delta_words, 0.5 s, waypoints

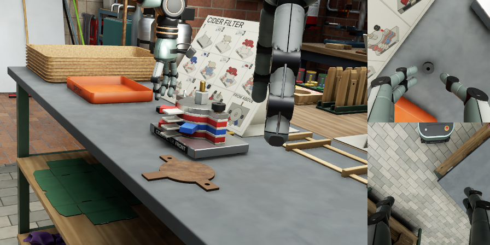R 88 87 400, 0 100 0, 15 0 99, 126, tips 0 -75 146, 12 74 147, -12 74 147. L -36 257 1225, 0 100 0, -35 0 -94, 41, tips 0 30 146, 12 -29 147, -12 -29 147. Base. Camera 317, 2 27 96, 100 -9 0

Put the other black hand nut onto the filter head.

R right 0 tipaway 0i500500500m500500500 L down 9 ccw 34 open 1t500500500i500500500m500499500 B500500500
